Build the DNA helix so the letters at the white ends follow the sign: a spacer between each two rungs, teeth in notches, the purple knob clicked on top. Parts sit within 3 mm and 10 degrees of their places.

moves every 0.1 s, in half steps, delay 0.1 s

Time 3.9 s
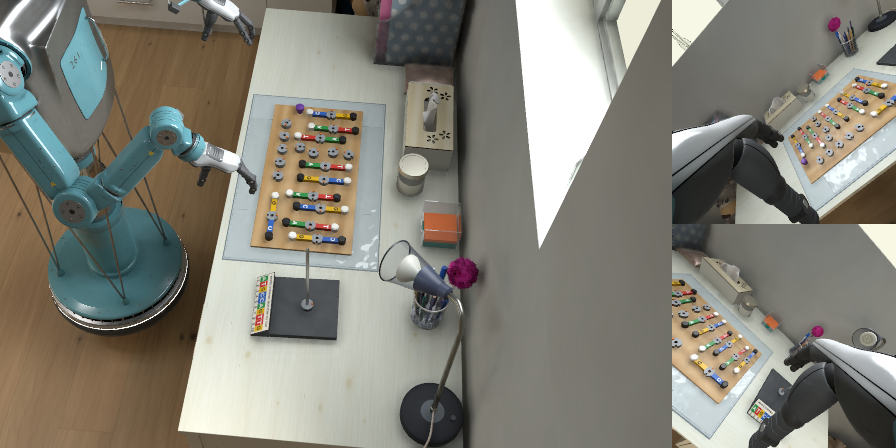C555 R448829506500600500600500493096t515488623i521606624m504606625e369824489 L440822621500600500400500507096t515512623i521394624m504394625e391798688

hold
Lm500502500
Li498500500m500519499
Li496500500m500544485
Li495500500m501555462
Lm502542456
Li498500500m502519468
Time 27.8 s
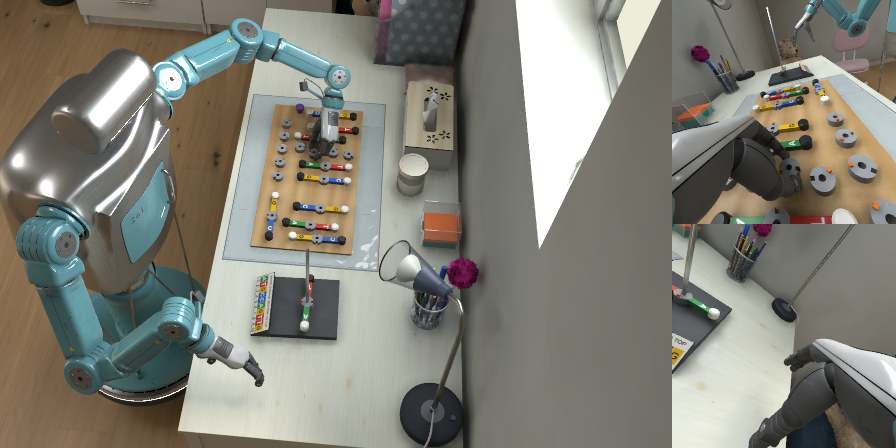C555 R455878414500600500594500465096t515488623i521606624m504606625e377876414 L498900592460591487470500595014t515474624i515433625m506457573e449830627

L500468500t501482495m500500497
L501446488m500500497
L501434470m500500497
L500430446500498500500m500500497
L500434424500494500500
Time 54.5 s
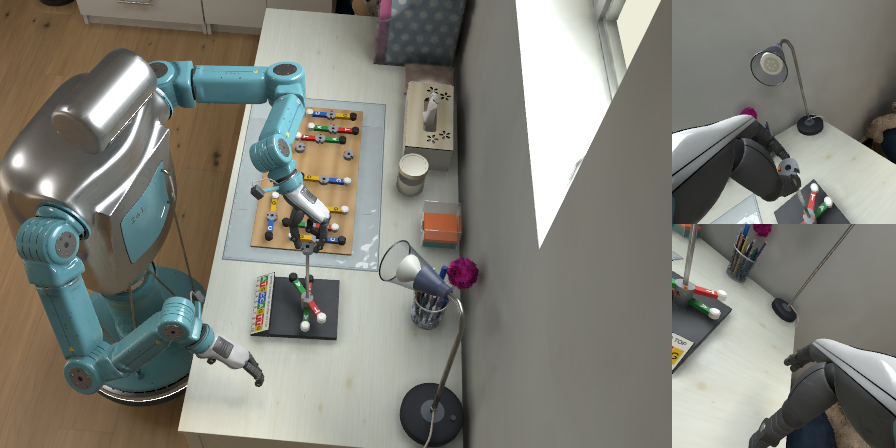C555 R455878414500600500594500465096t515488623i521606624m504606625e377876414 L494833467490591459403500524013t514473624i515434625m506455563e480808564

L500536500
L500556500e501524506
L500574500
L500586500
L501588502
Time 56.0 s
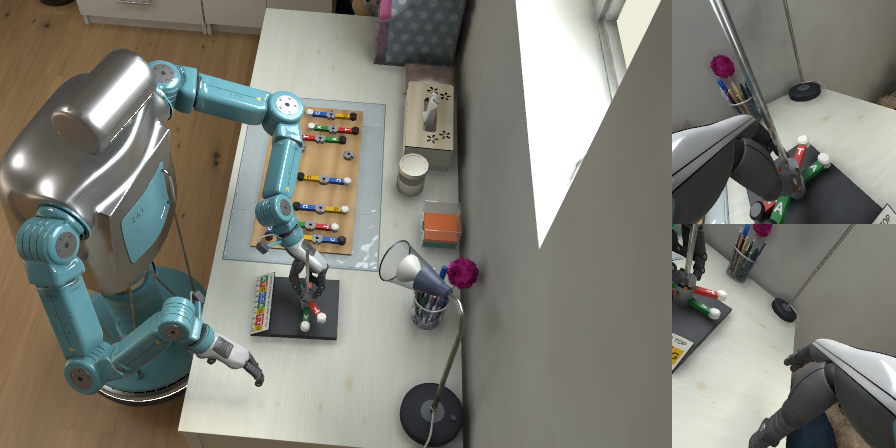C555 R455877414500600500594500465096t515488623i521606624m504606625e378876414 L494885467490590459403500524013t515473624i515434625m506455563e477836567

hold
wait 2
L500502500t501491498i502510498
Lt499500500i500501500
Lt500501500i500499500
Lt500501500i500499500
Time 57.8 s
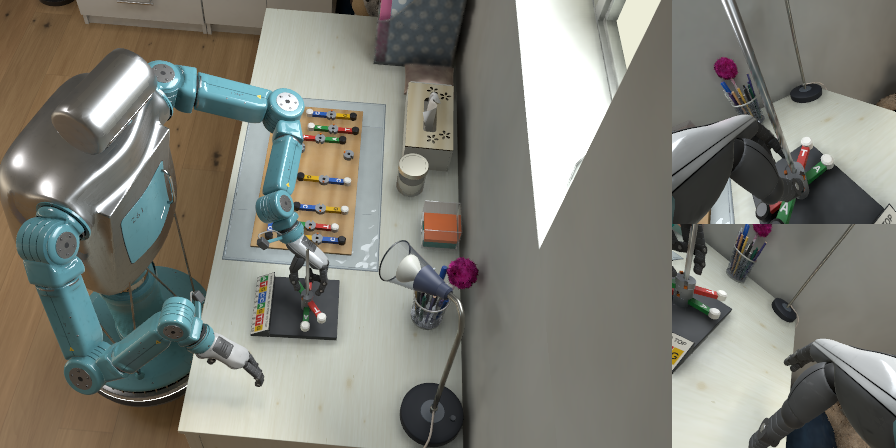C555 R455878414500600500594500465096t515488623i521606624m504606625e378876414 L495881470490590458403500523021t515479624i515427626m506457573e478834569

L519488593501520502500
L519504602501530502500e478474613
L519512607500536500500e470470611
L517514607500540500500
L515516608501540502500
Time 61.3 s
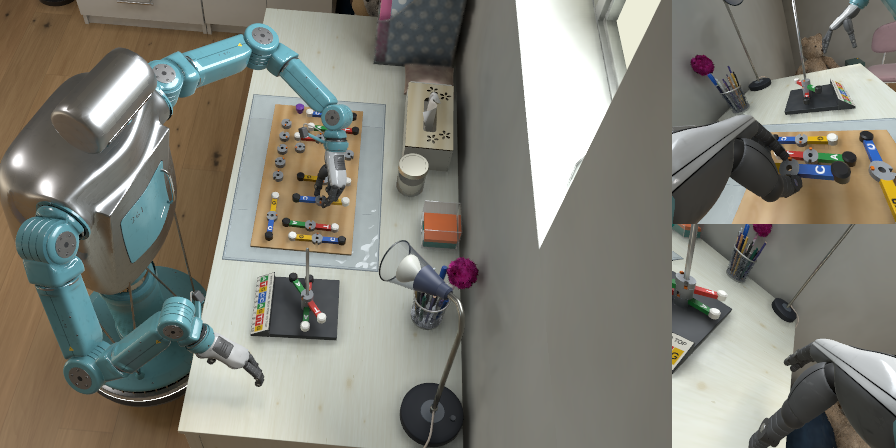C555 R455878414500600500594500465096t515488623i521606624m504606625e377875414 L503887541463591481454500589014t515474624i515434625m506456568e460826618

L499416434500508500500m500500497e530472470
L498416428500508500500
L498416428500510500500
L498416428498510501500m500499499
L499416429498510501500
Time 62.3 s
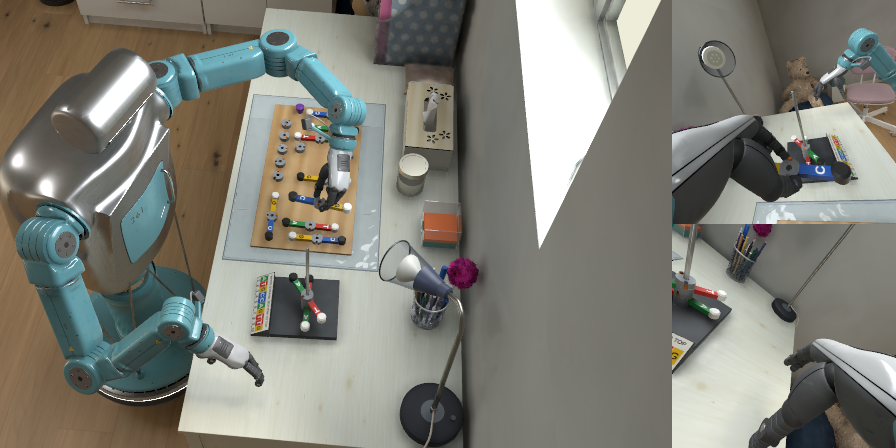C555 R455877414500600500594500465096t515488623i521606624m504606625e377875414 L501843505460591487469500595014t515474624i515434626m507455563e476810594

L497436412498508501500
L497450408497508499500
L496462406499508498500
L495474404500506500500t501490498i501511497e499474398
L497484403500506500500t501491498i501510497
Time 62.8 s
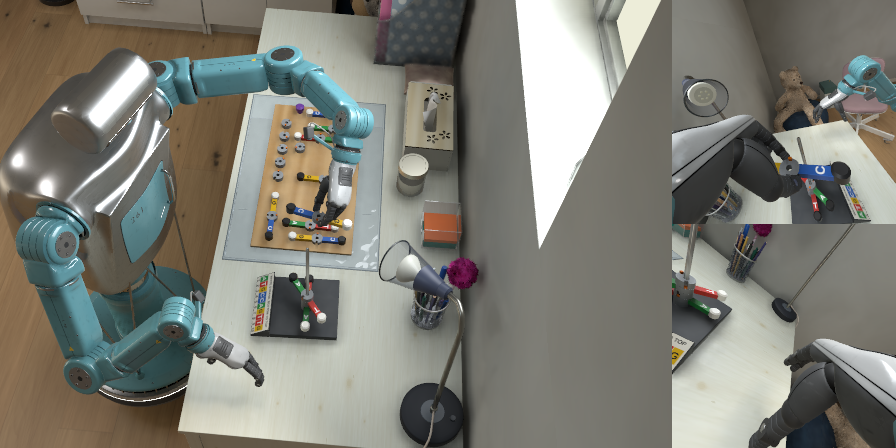C555 R455878414500600500594500465096t515488623i521606624m504606625e377875414 L500828483459591490477500597014t515474624i515434626m507455563e480803570

L498492414
L498500436499504498500t501489498i502511497
L499502462t501491498i502509498
L499502485i501509498
hold
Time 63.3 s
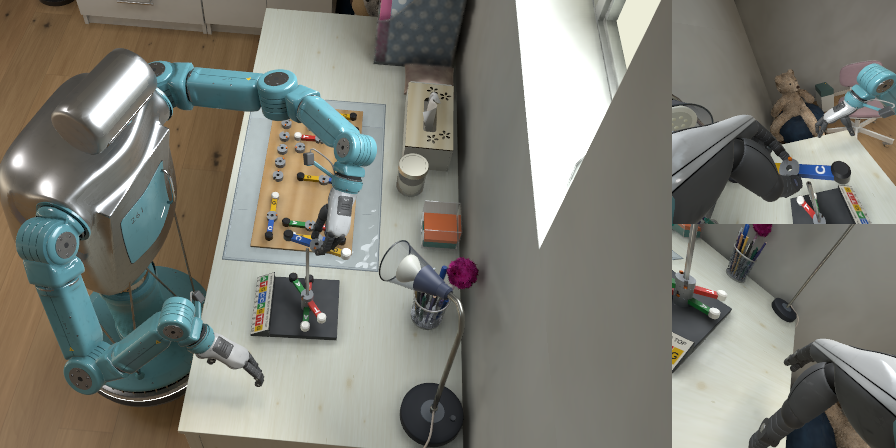C555 R455878414500600500594500465096t515488623i521606624m504606625e377876414 L500826464459591492481500598014t515474624i515435625m507455563e477800548

hold
hold
hold
L496502502
L494504505500502500500
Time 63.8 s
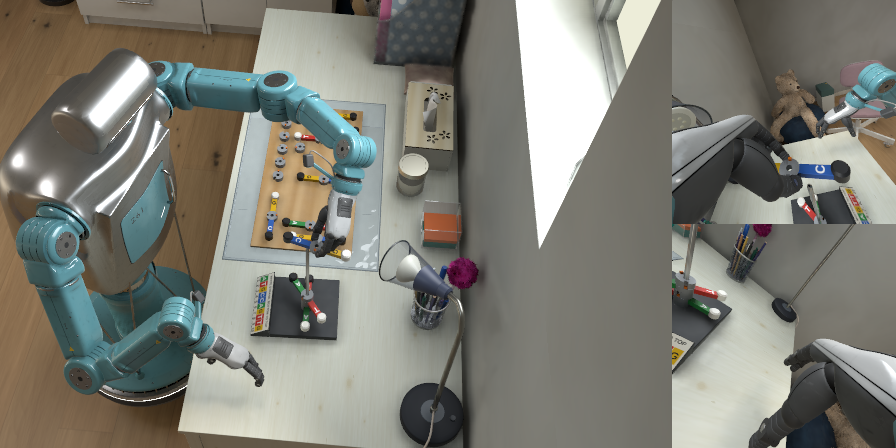C555 R455878414500600500594500465096t515488623i521606624m504606625e377876414 L499826463459591492481500598014t515474624i515434625m507455563e477800548

L492506506
L492504506500504500500
L492504506
L491504504501502502500
L491506504501502502500
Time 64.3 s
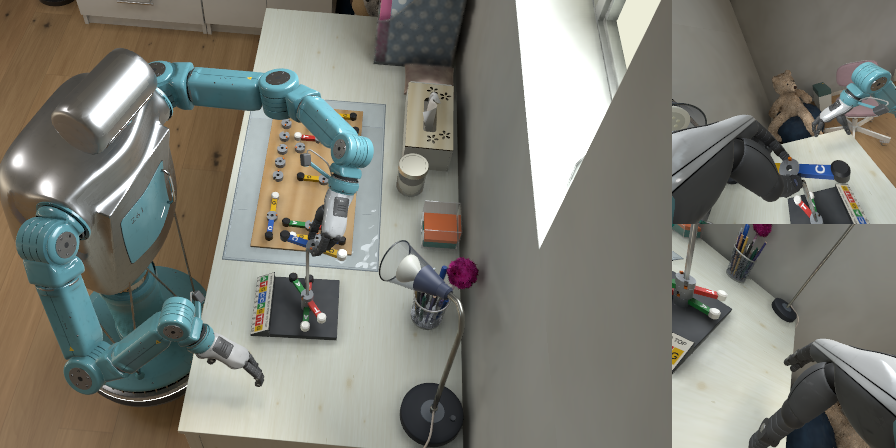C555 R455878414500600500594500465096t515488623i521606624m504606625e377876414 L497828465459591493483500599014t515474624i515434625m507455563e478801551

L492506506500504500500
L492506506
L492506506500502500500
L494508505
L495510503500502500500
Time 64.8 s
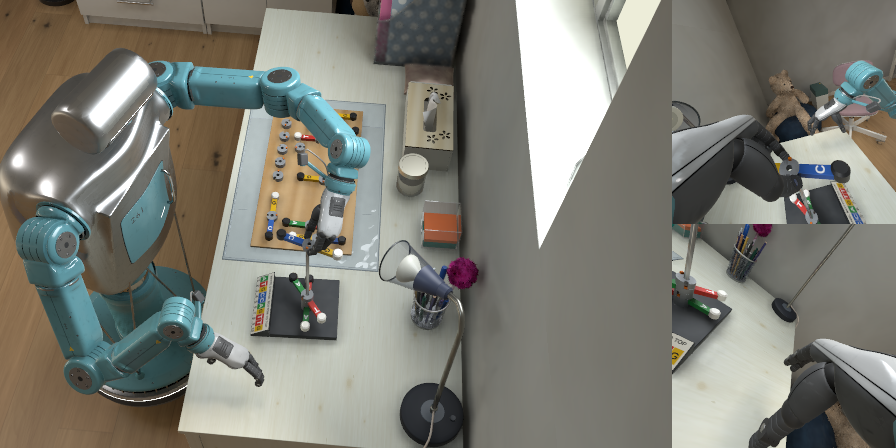C555 R455878414500600500594500465096t515488623i521606624m504606625e377876414 L495829466458591494485500599014t515474624i515434625m507455563e478802553

L496512502
L498512501t500491498
L501510502
L500510500
L500512500
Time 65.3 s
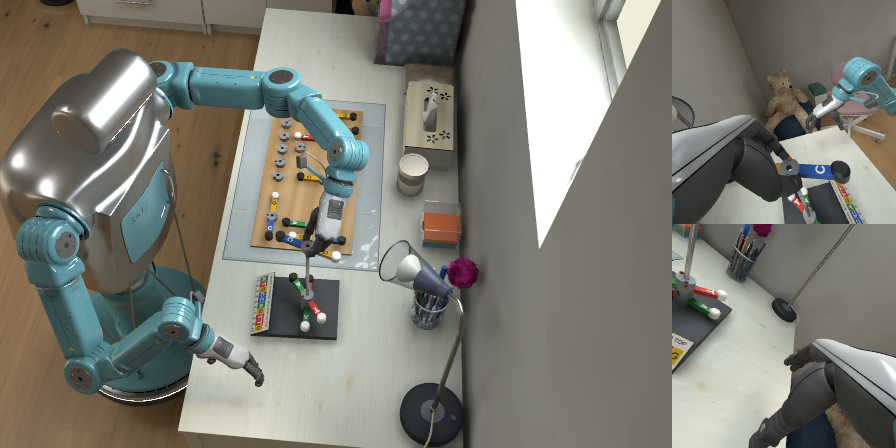C555 R455878414500600500594500465096t515488623i521606624m504606625e377876414 L495832467458591494486500599014t515474624i515434625m507455563e479804554

L500512500
L500512500
L500512500
L500510500
hold
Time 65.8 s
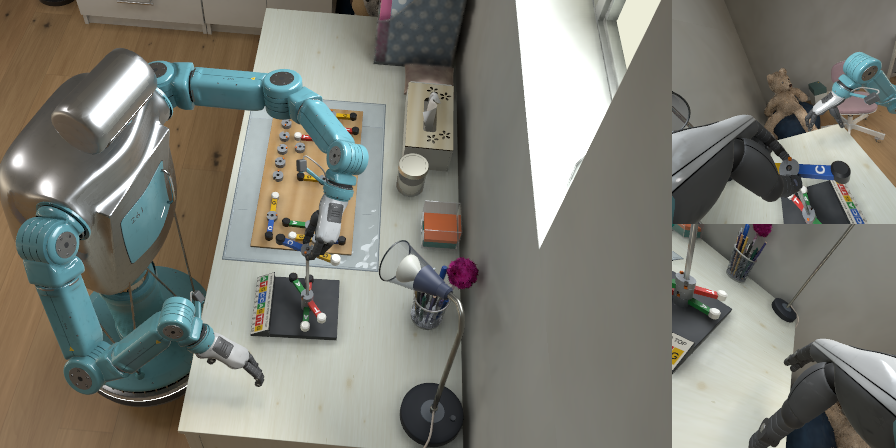C555 R455878414500600500594500465096t515488623i521606624m504606625e377876414 L495835467458591494486500599014t515474624i515434625m507455563e479806555

hold
L500502500
L500518500e501502502
L500538500e504512503
L500558500e504526504
L500572500e504538507
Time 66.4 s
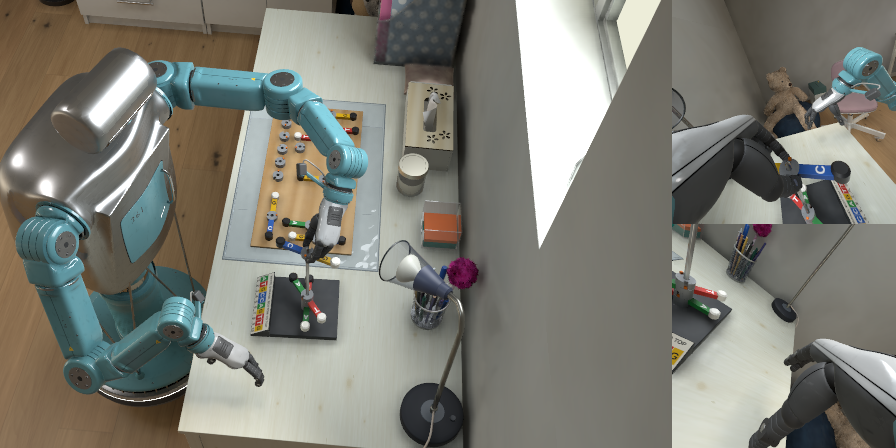C555 R455877414500600500594500465096t515488623i521606624m504606625e377875414 L495839467458591494486500599014t515474624i515434625m507455563e479807556

L500578500e503540505
L500580500e501542502
L500582500e498542501
L500580500e497542499
L500580500e497542495
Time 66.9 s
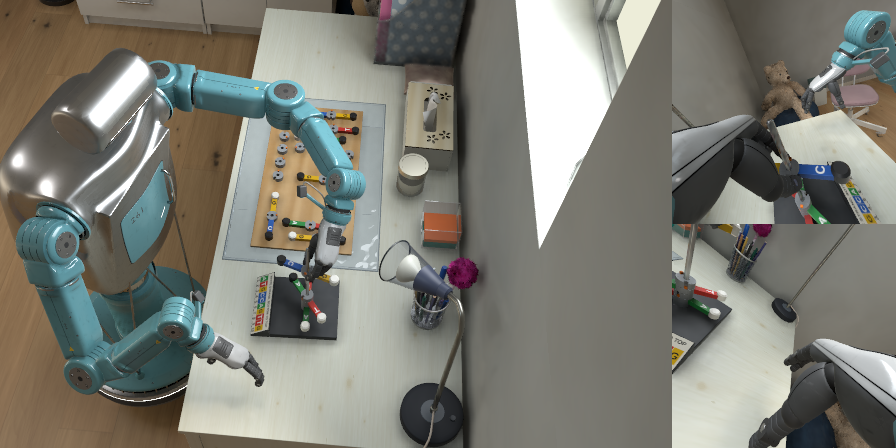C555 R455877414500600500594500465096t515488623i521606624m504606625e377875414 L495859467458591494486500599014t515474624i515434625m507455563e480818557

L500578500e496540496
L500570500
L500558500
L500542500
L500528500
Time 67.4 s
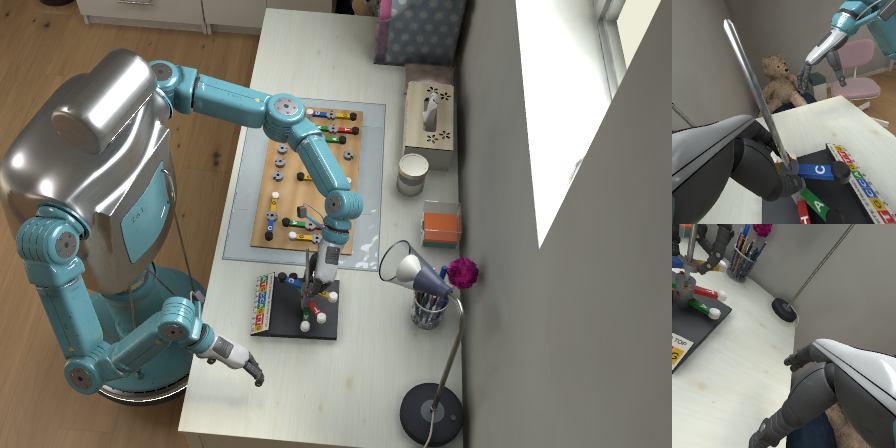C555 R455878414500600500594500465096t515488623i521606624m504606625e377876414 L495878467458591494486500599014t515474624i515434625m507455563e478828555

L500516500
L500512500
hold
L500502500
Lt499491498
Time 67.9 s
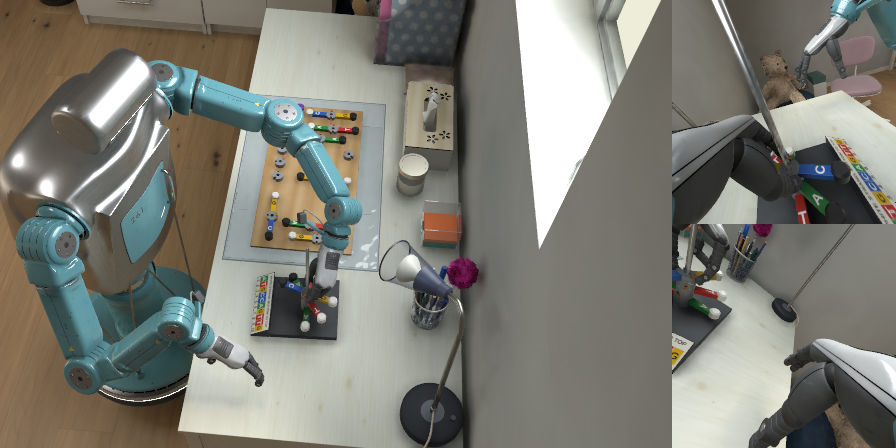C555 R455878414500600500594500465096t515488623i521606624m504606625e377876414 L495883467458591494486500599014t515474624i515434625m507455563e478830555

hold
hold
Lt500496499i501505499
Lt501500500i500501500
Lt501501500i500499500
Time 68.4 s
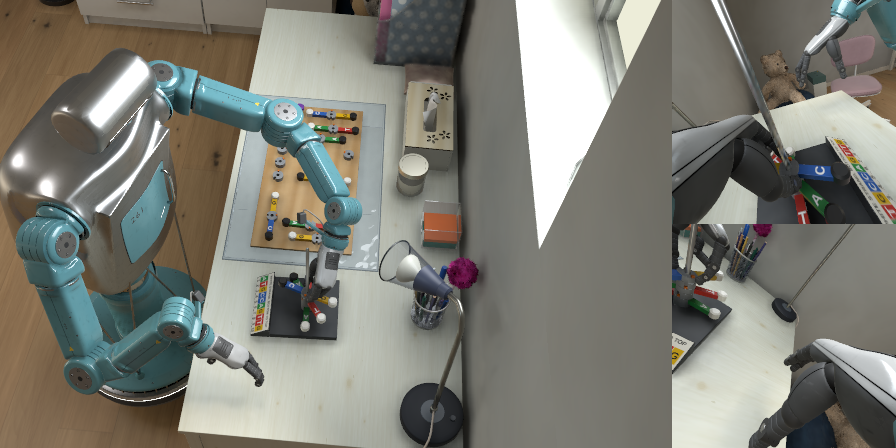C555 R455878414500600500594500465096t515488623i521606624m504606625e377876414 L495883467458591494486500599015t514474624i515434625m507455563e478830555

Lt501501500i500498500
Lt500502500i500498500
Lt500503500i500497500
Lt500504500i500495500m500501504
Lt500502500m500500506
Lm500500506
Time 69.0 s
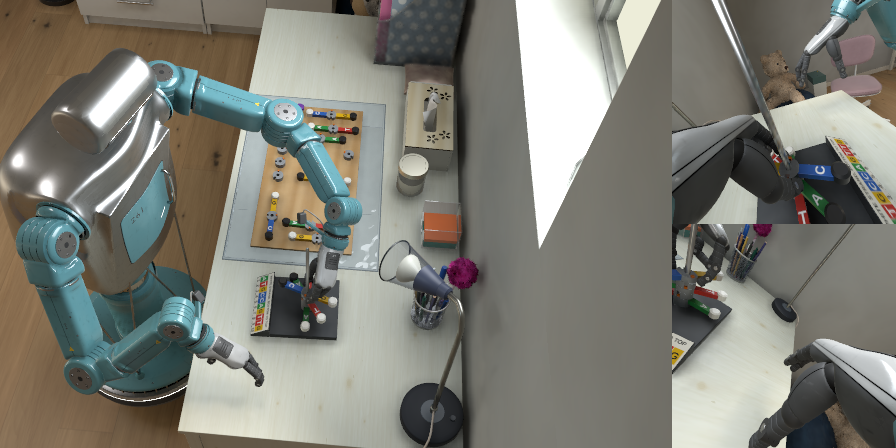C555 R455878414500600500594500465096t515488623i521606624m504606625e377876414 L495883467458591494486500599021t515478624i515430626m507456564e478830555

Lm500500506
L504490500m500501505
L510470502m500500502
L526456507m500500502
L547458519
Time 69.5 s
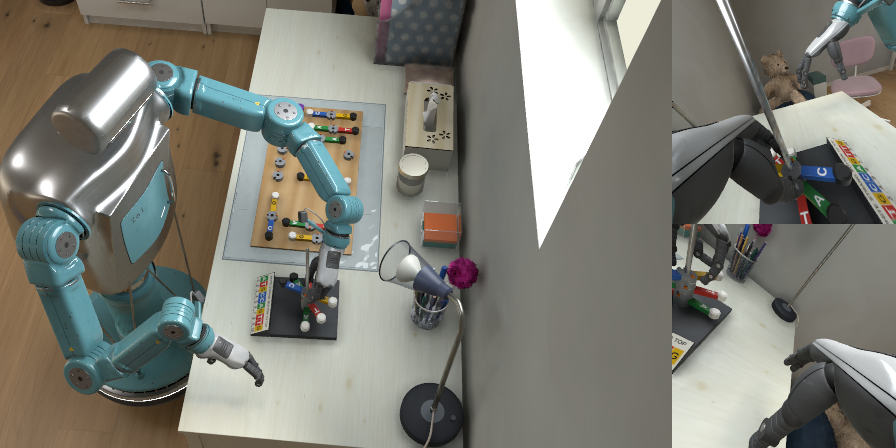C555 R455878414500600500594500465096t515488623i521606624m504606625e377876414 L496880467458591494486500599022t515479624i515427626m507457573e478829555

L545470542
L524488575500498500500e511490568
L498502601500496500500e509496614
L481510612e500500627
L474512611501498502500
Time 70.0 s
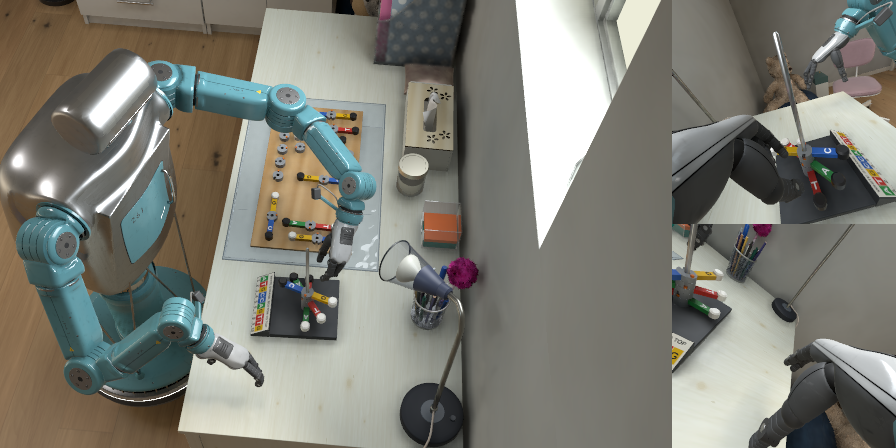C555 R455878414500600500594500465096t515488623i521606624m504606625e377876414 L503874481459591493484500599023t515479624i515427626m507456574e480826566

L472514610501498502500
L472512612500496500500
L472512612
L474512611501498502500e458492596
L473512609501498502500
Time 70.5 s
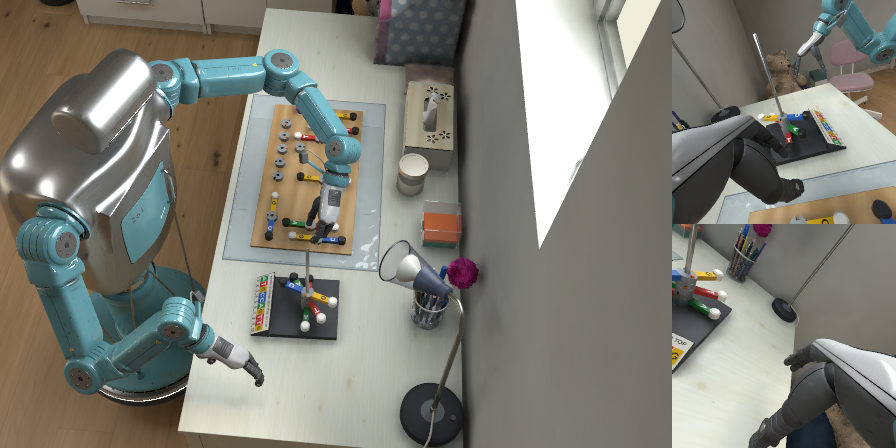C555 R455877414500600500594500465096t515488623i521606624m504606625e378876414 L496877510459591492481501598023t515479624i515427626m507456574e473827597

L474512611501498502500
L474512611501498502500
L474512611501496502500
L472512610
L472512610500498500500
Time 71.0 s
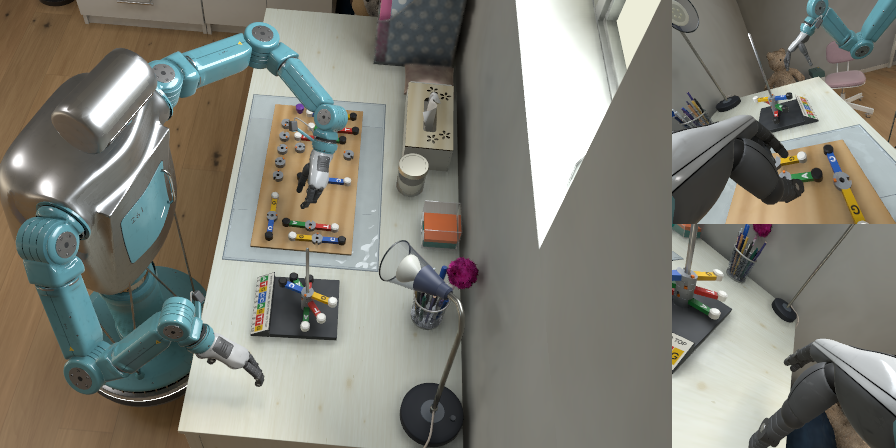C555 R455878414500600500594500465096t515488623i521606624m504606625e377876414 L489881539459591491479500598023t515479624i515427626m507456574e459824619

L474512611500498500500
L475514608501496502500
L474516606
L472520601500498500500
L473528594500498500500
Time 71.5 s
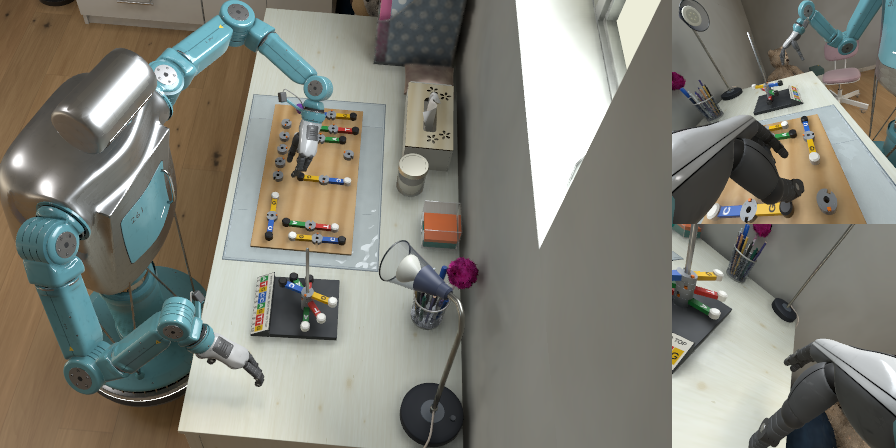C555 R455878414500600500594500465096t515488623i521606624m504606625e377876414 L482884567459591490476500597023t515479624i515427626m507456574e442819633

L475534572
L480538545
L486530522
L493516508
hold
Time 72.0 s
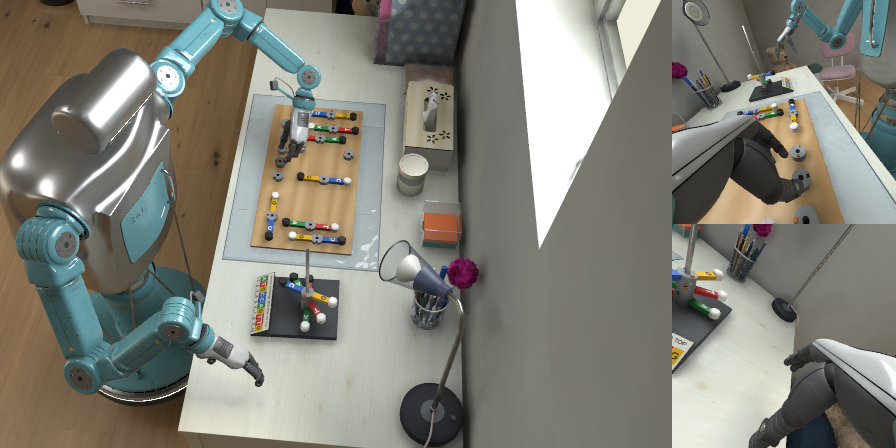C555 R455878414500600500594500465096t515488623i521606624m504606625e377876414 L476892584459591489475500597023t515479624i515427626m507456574e436816637

hold
L502500499
hold
L496508497
L489522496500498500500
L487534495
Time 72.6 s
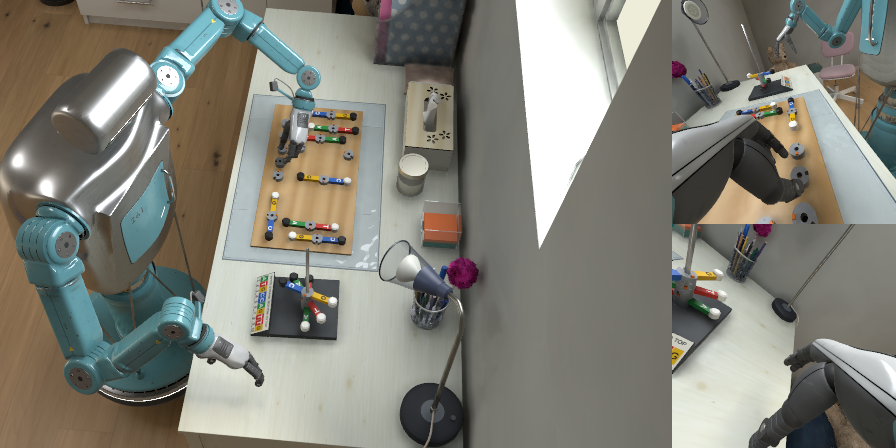C555 R455878414500600500594500465096t515488623i521606624m504606625e377876414 L476893584459591489475500597023t515479624i515427626m507456574e436816637

L489536496
L495526498t500495500i500506500
L498514501
L500506500i500506500
Lt500496500i500505499
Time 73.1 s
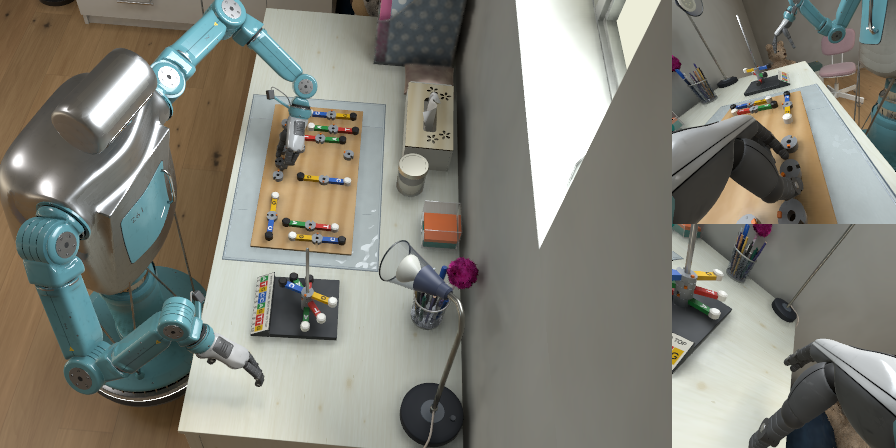C555 R455878414500600500594500465096t515488623i521606624m504606625e377876414 L474900583459591489474500597017t515476624i515431626m507456574e437818636

Lt501500500i500503499
Lt501493499i501509498m500500499
Lt501486496i502515496m500500497
L500496500t501480494i503519494
L500478500m500500497
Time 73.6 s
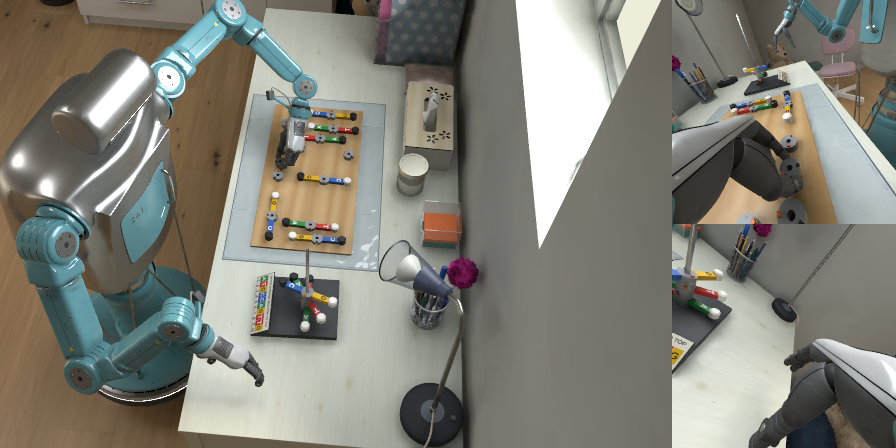C555 R455878414500600500594500465096t515488623i521606624m504606625e377876414 L474900583459591489474500597014t515475624i515435625m507456572e437818636

L501454497i503519494m500500497
L504436480500494500500m500500497
L507428461500488500500m500500497
L513428436500480500500
L517432418500474500500m500500497
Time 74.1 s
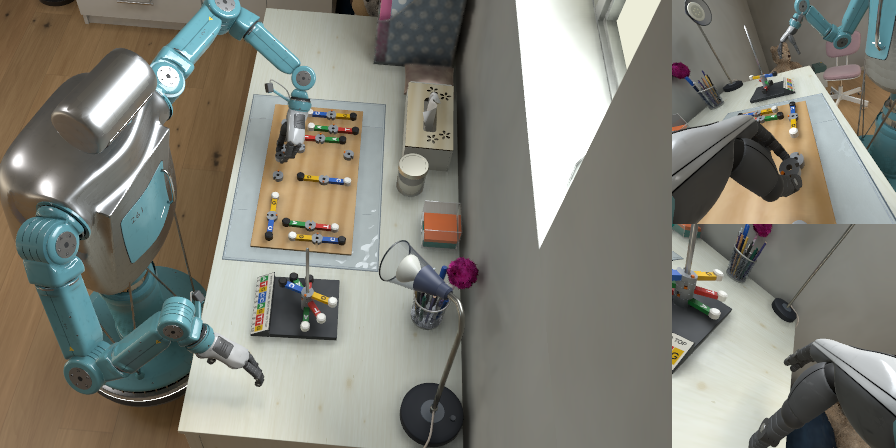C555 R455878414500600500594500465096t515488623i521606624m504606625e377876414 L475888579460591487470500595013t515473624i515435625m507456568e433814638

L519434408500470500500
L518436404498470501500m500500497
L518436404498470501500
L518438404498470501500
L518438404500468500500m500499499
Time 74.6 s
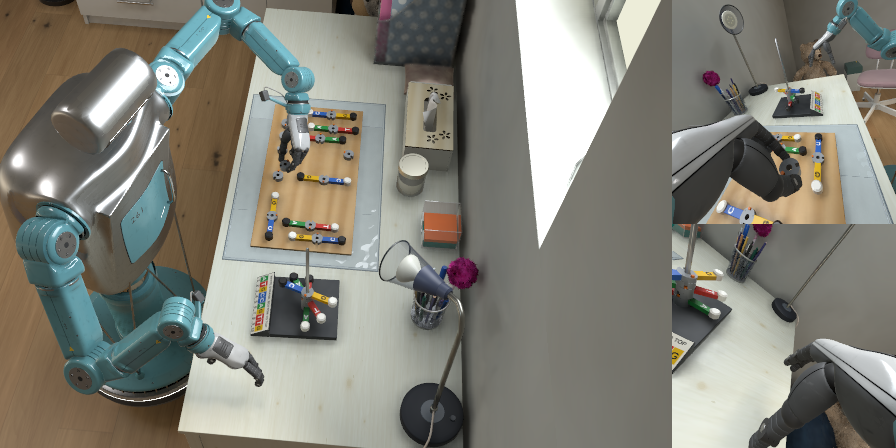C555 R455878414500600500594500465096t515488623i521606624m504606625e377876414 L479871555464591478448500585013t515473624i515435625m507456564e436814637

L517436403500468500500e554508473
L517436403498468501500e563506460
L519434404498468501500
L518436404498468501500
L518436404500468500500
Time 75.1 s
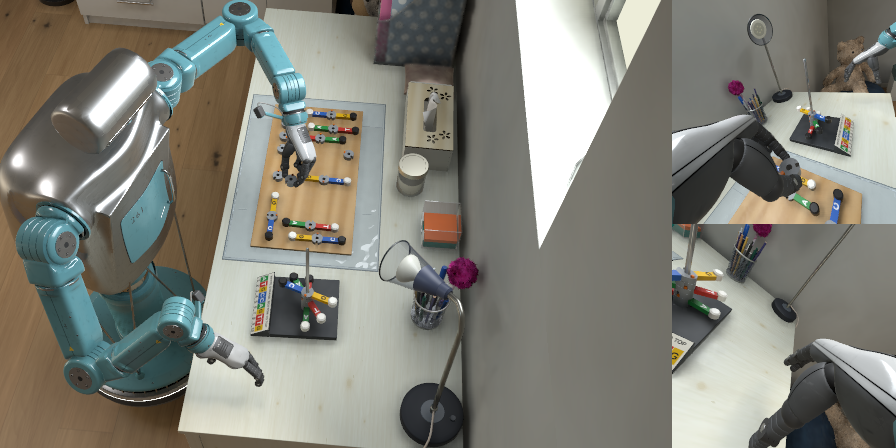C555 R455877414500600500594500465096t515488623i521606624m504606625e377875414 L484855530471591470427500568013t515473624i515435625m507455563e450817628

L517436403500468500500
L517436403497468499500
L518436404497470499500
L518438404500470500500e561462392
L517440403500470500500e550454388
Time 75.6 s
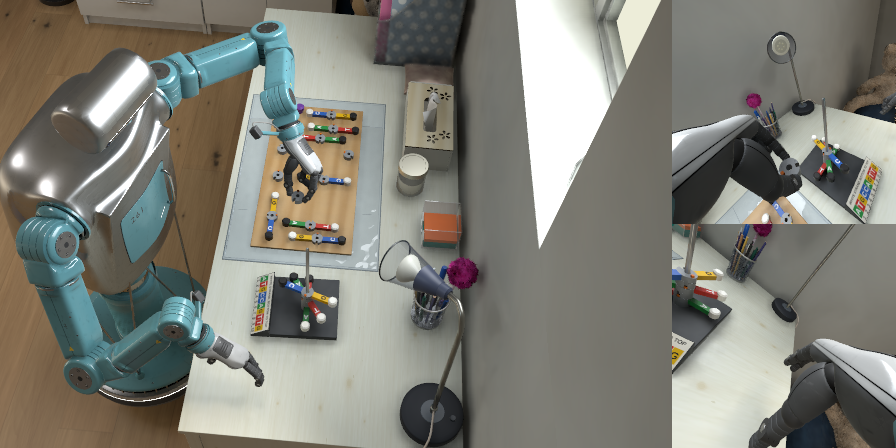C555 R455878414500600500594500465096t515488623i521606624m504606625e377875414 L489838505481591462411500546013t515473624i515435625m507455563e470814606

L518444400500470500500
L518458400500472500500
L517476403499476498500
L515492421499482498500
L510500444499488498500
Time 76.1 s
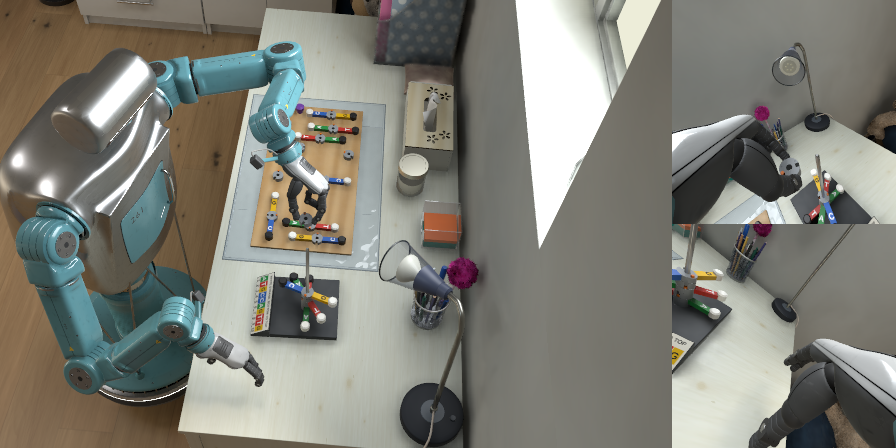C555 R455878414500600500594500465096t515488623i521606624m504606625e377875414 L494826479490591459403500522013t515473624i515435625m507455563e480804575

L506502471
hold
L500500500498500501500
hold
hold
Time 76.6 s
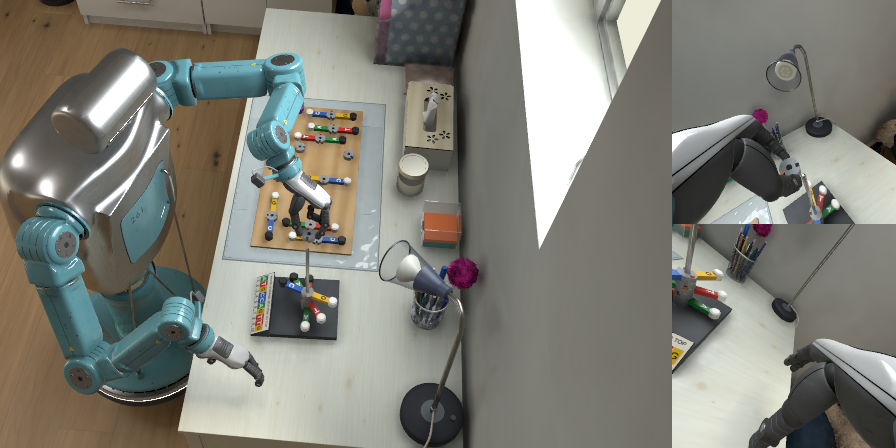C555 R455878414500600500594500465096t515488623i521606624m504606625e377876414 L495826471493591458401500517013t515473624i515435625m507455563e480803566

L497508490500502500500
L497514481500504500500
L497520479500506500500
L497522486
L498522492500502500500e501504497
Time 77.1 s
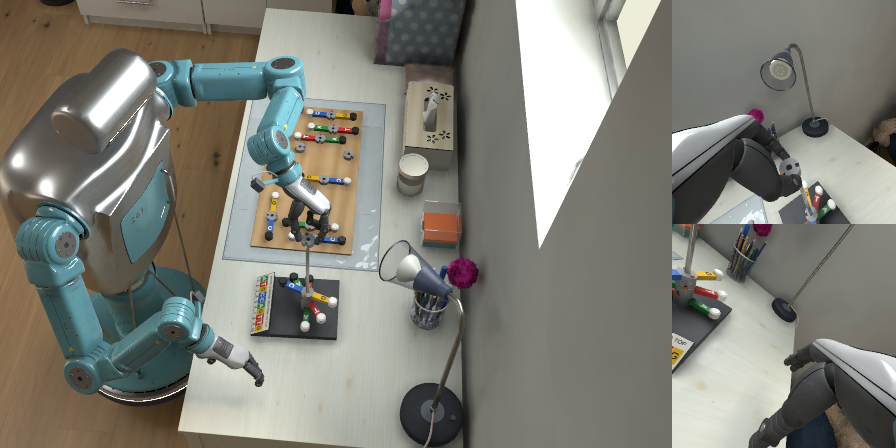C555 R455878414500600500594500465096t515488623i521606624m504606625e377876414 L495828469492591458402500519013t515473624i515435625m507455563e480804565

L498520496
L500520500
L501524502t500481495
L500532500
L500544500
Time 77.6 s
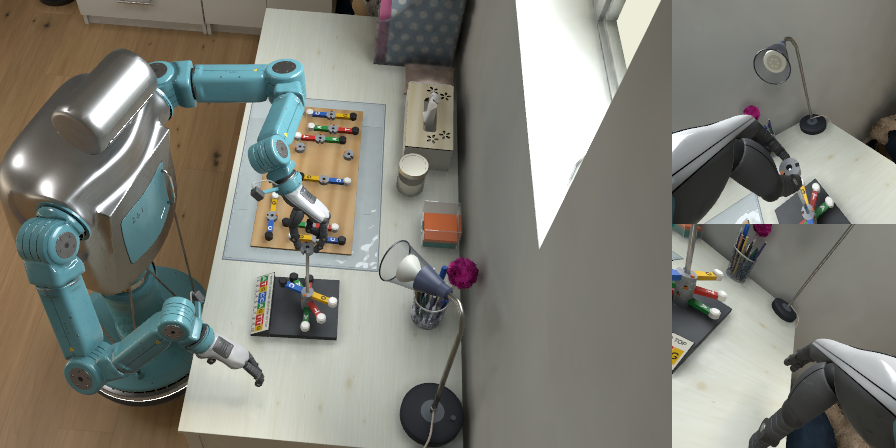C555 R455878414500600500594500465096t515488623i521606624m504606625e378876414 L494834468491591458402500520013t515473624i515435625m507455563e480807565

L500564500
L500580500
L500590500e499544503
L500592500e498544505
L500592500e496546504
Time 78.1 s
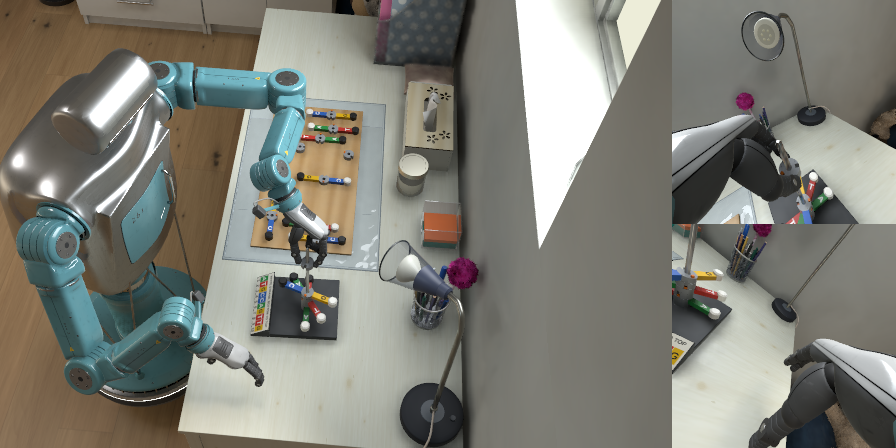C555 R455877414500600500594500465096t515488623i521606624m504606625e378876414 L494851467491591459402500520013t514473624i515435625m507455563e481816566

L501592502e495550503
L501584502e494546501
L500574500e494540501
L500554500
L500534500
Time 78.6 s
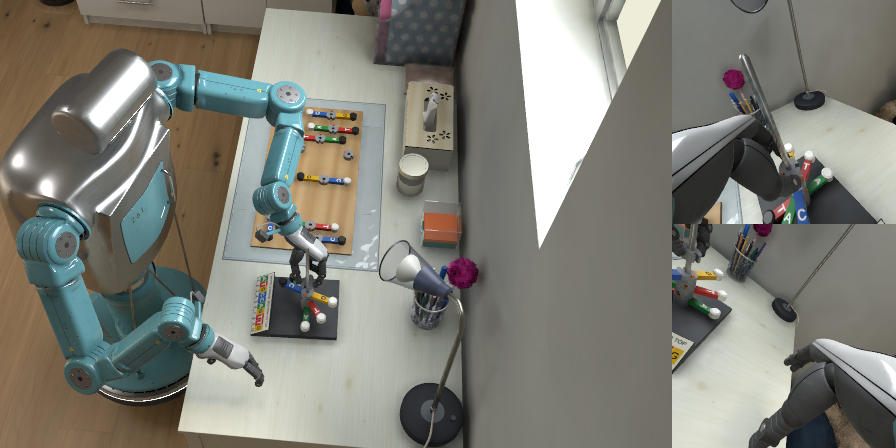C555 R455878414500600500594500465096t515488623i521606624m504606625e377876414 L494874468491591459402500520013t514473624i515435625m507455563e479828566

L498520501
L500514500
L500508500
hold
hold
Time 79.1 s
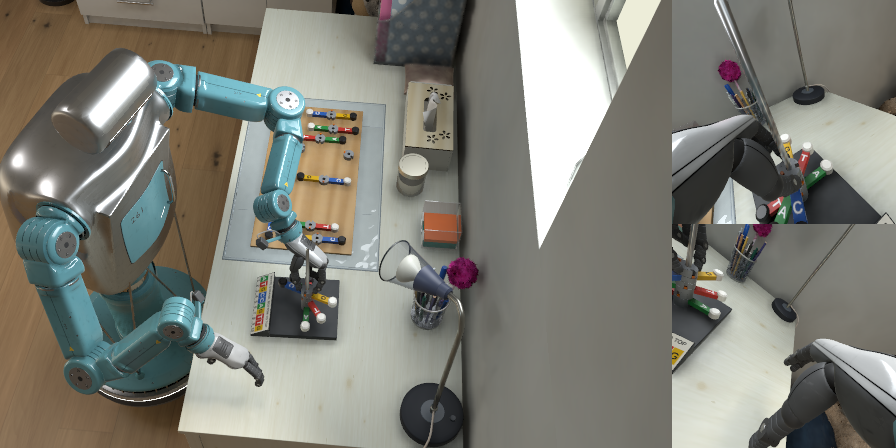C555 R455878414500600500594500465096t515488623i521606624m504606625e377876414 L494879468491590458402500520013t514473624i515435625m507455563e478831566

Lt501490498i502510498
Lt499500500i500501500
Lt500501500i500499500
Lt500502500i500499500
Lt500502500i500498500
Lt500502500i500498500
Lt501504500i500495500m500501504
